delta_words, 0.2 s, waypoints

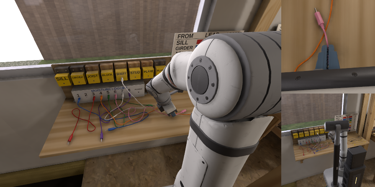R 172 491 457, 48 87 12, 25 0 -97, 2. Base. Head -9 38. Camera 512, 0 61 79, 100 0 0

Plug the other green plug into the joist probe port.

R right 0 tipaway 0 close 2 B500500500
